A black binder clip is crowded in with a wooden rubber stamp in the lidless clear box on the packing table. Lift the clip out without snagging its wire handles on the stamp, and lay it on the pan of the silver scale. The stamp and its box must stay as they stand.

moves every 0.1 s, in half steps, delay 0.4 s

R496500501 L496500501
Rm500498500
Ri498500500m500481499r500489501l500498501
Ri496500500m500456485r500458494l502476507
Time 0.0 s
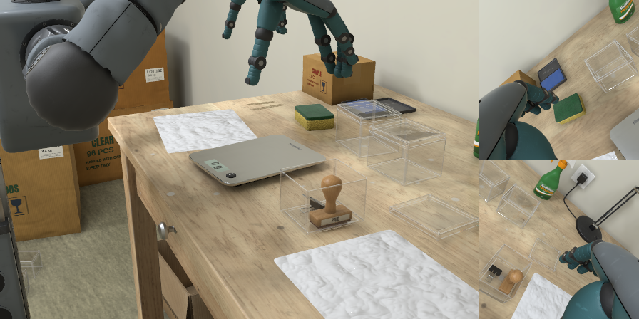C522 R517544432500600500592500540096t515488623i521606624m504606625r487607622l472604602e460534379 L506548534500600500408500460096t515512623i521394624m504394625r487393622l472396602e446523576

Ri495500500m502444462r502436467l506446496
Ri496500500m502457456r503447447l507438468
Rm502480467r502475452l504460454
Rl502486464
Rm500498493
Ri500497501m500500495r500500497l501501493
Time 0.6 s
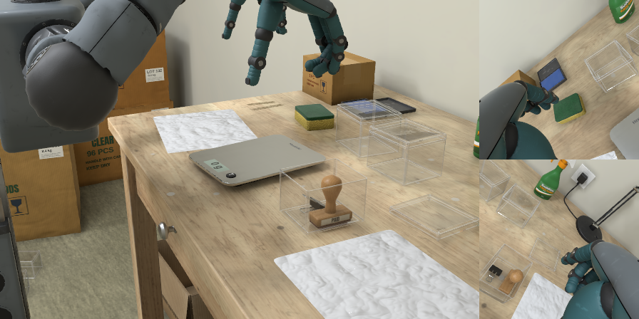C522 R517544432500600500592500539074t515488623i516605624m505549592r489544593l477552599e460534379 L506549534500600500408500460096t515512623i521394624m504394625r487393622l472396602e446523576

R499502506t500506501i500489501
R501508514t500511501i500484501
R504518522496500499500t500512501i500486500e522506508
R507524527494502499500t500513500i500488500e524502510
R508530533494502501500t500513500i500487500e510476508
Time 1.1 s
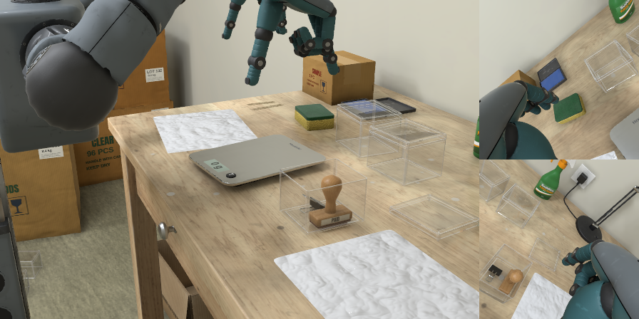C522 R517544432500600500592500539069t515489623i515601625m506543574r490540566l479539560e461534380 L506548534500600500408500460096t515512623i521394624m504394625r487393622l472396602e446523576

R511534539492502500500t500513500i500487500
R510538541490502500500t500513500i500488500
R510540541490504500500t500511500i500488500
R511542539490504500500t500510500i500491500
R511544537490502500500t500509500i500496500
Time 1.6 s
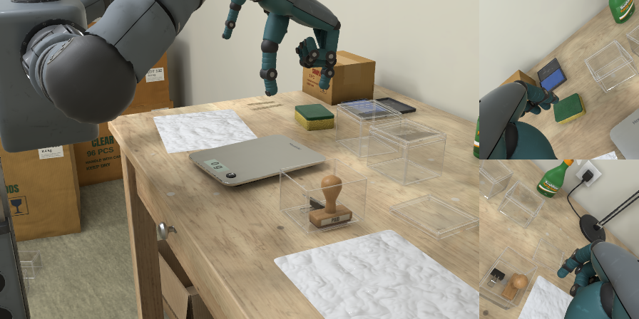C522 R520551440500600494592503538037t515509624i515579625m506544574r490540566l479539559e463528382 L506549534500600500408500460096t515512623i521394624m504394625r487393622l472396602e446523576

R509546535492502500500t500506500
R508546533491502498500t501510498i501487497m500500499r500500499l500500499
R506546529491502498500t500501500i499498500m500500501r500500501l500499500
R504544524494502499500t500502500i500499500r500500501
R503538518496502501500t501516496i502488496m500500499r500501499l500500499
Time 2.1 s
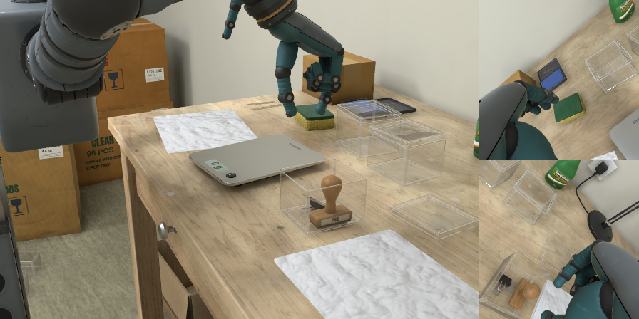C522 R524564450498599484593507535017t515524624i516568625m506543574r490540566l479539559e467512390 L506549534500600500408500460096t515512623i521394624m504394625r487393622l472396602e446523576

R502532512t499501501i499502501m500501500r500501500l501500500
R500524508t500506499i500494499m500500499r500500499
R499518504500500498500t499492502i498510502m500500501r500500501
R498510502i499506501
hold
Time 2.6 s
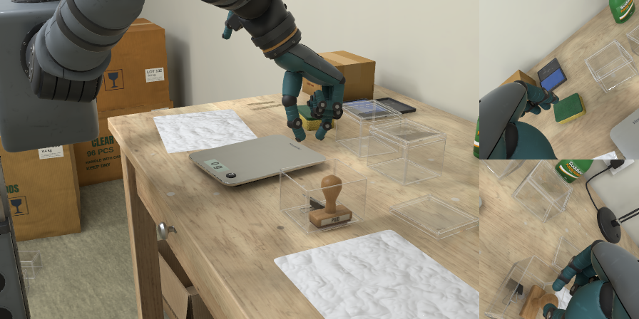C522 R526575456498598479594509533000t516536622i517556623m506544573r490541565l478539559e474506399 L506549534500600500408500460096t515512623i521394624m504394625r487393622l472396602e446523576

hold
R496498501
hold
R496498501
R494496501
hold
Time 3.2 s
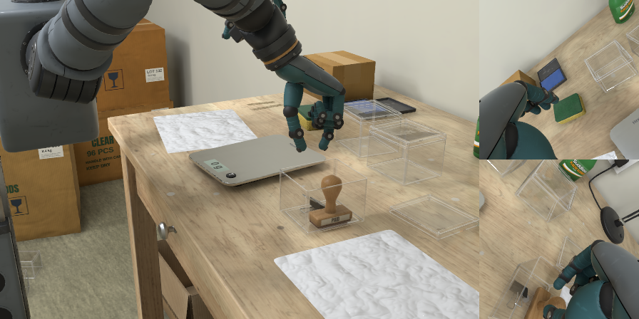C522 R526578456499598479594508533011t515528624i515565625m506544574r490541566l479539559e476506400 L506548534500600500408500460096t515512623i521394624m504394625r487393622l472396602e446523576

hold
R498502500
R498510500
R498520498500502500500
R498528498
R496536501
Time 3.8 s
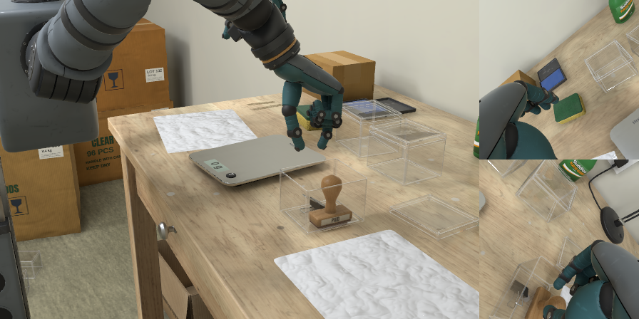C522 R526578456499598479594508533011t515528624i515565625m506544574r490541566l479539559e476506400 L506548534500600500408500460096t515512623i521394624m504394625r487393622l472396602e446523576

R496540501
R496540499
R494536499
R494532501
R496528501
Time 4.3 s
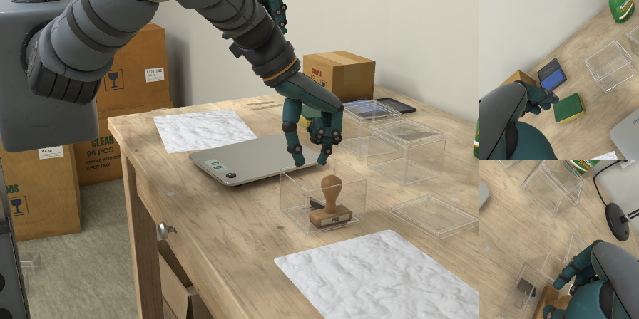C522 R526586456498598478594509532011t515528624i515565625m506544574r490541566l479539559e479508401 L506548534500600500408500460096t515512623i521394624m504394625r487393622l472396602e446523576

R496524501500500500500
R496520499
R496516501
R496510501
R496506501500500500500
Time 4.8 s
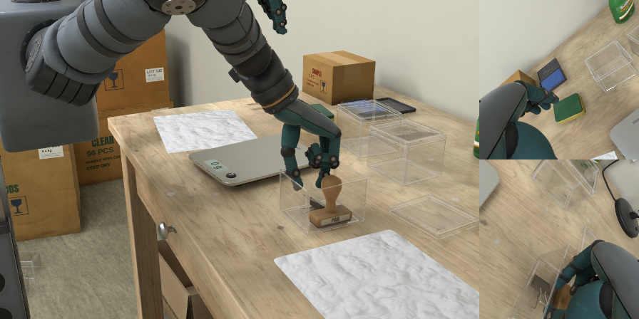C522 R525595456498598479594509532011t515528624i515565625m506544574r490541566l479539559e483511403 L506548534500600500408500460096t515512623i521394624m504394625r487393622l472396602e446523576

R500504502
R505502503
R507502505
R507502505
R505502503
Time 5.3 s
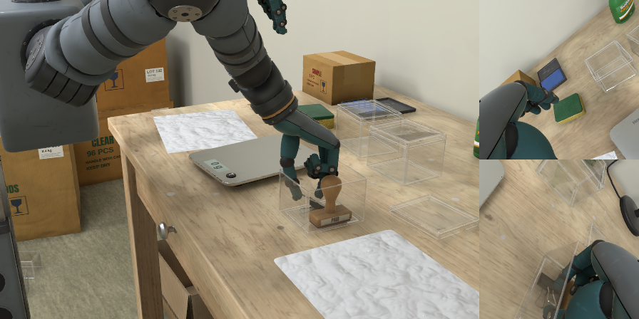C522 R525598456498598479594509532011t515528624i515565625m506544574r490541566l479539559e485513403 L506548534500600500408500460096t515512623i521394624m504394625r487393622l472396602e446523576

R503500504
R500500502
hold
hold
Rt500503500i500497500
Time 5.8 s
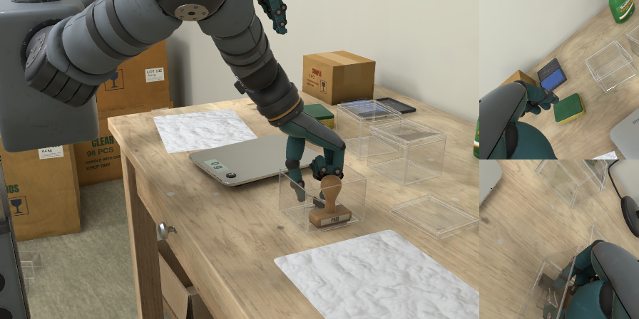C522 R527599457498598479594509532012t515528624i515565625m506544574r490541566l479539559e486513405 L506548534500600500408500460096t515512623i521394624m504394625r487393622l472396602e446523576

Rt500505500i500495500
Rt500505500
Rt500505500i501494500
Rt500499500i501494500
Ri501493500
Ri501492499
Ri501492499
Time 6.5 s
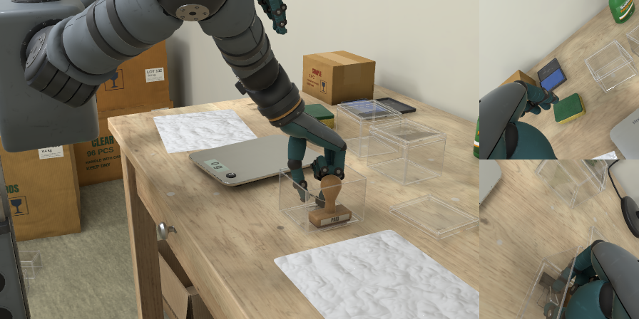C522 R528599457498598479594509532006t515532624i515562626m506544574r490541566l479539559e486513405 L506548534500600500408500460096t515512623i521394624m504394625r487393622l472396602e446523576

Rt501507499i501493498
Rt501514496i502488495m500500497r500500498l500501498
Rt502521494i503483492r500500497l500500497
Rt502519494i503485493m500500497
Rt502518494i503486494m500500497r500500497l501500497
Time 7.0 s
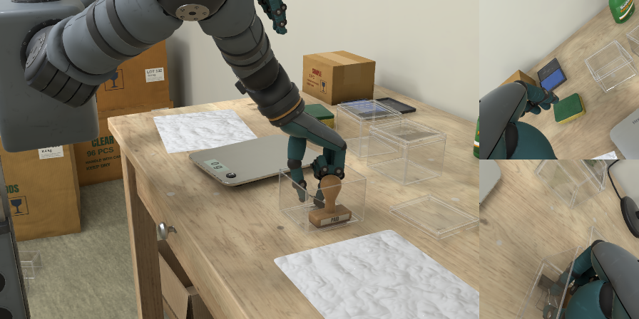C522 R528599457498598479594509532007t515528625i516556626m506544574r490541566l479539559e486513405 L506548534500600500408500460096t515512623i521394624m504394625r487393622l472396602e446523576

Rt501517494m500500497r500500497
Rm500500497l501501498
Rm500500497r500500497l500500498
hold
Rm500500497r500501497l500500498
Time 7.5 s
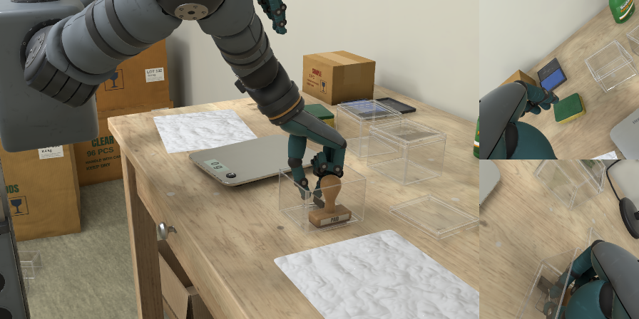C522 R528598457499598479594508532001t516532624i518552625m506544570r490540562l479539556e486513405 L506548534500600500408500460096t515512623i521394624m504394625r487393622l472396602e446523576

hold
R496504499m500500497r500501498l500501498
R496502499
Rt500517495m500501498r500501498l500501499
R494502501
R494500501
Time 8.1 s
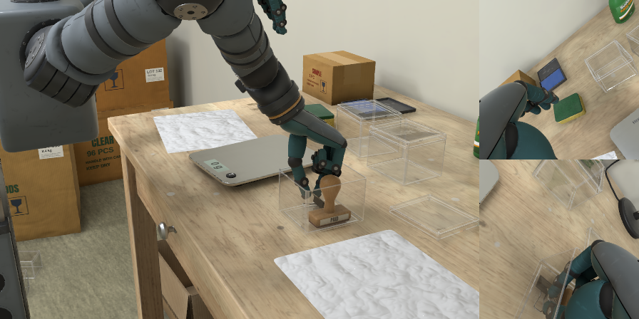C522 R528598457499598479594508532000t517532624i519552625m506544565r490541558l479540552e486513405 L506549534500600500408500460096t515512623i521394624m504394625r487393622l472396602e446523576

R496500499
R496500499
hold
R496502499
R496500499t500512496r499501500l500501500
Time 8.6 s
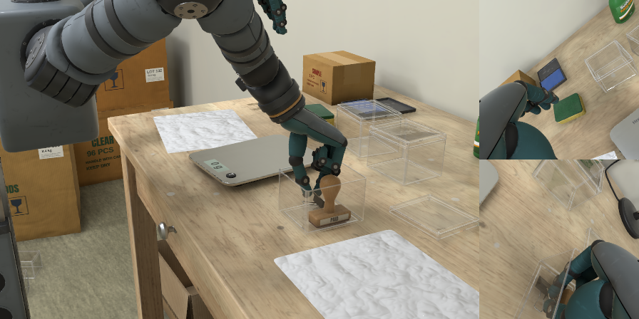C522 R528598457499598479594508532000t517535624i519552625m506545563r490542556l478541551e486512405 L506549534500600500408500460096t515512623i521394624m504394625r487393622l472396602e446523576

Rt500513495i500486494
R496500499
R496496501
R498490500
R498482500t502509497i501493497
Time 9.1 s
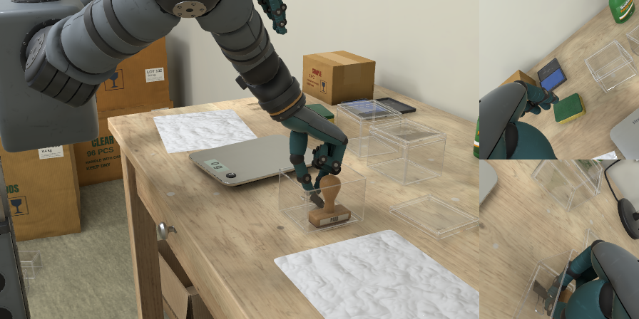C522 R528597457499598479594508532000t517538623i519548623m506545563r490542556l478541551e485512405 L506548534500600500408500460096t515512623i521394624m504394625r487393622l472396602e446523576

R498472500t501504499i500498500
R498462500t501503500i500499500
R500454502
R500448502t501504499i501497499
R500444502
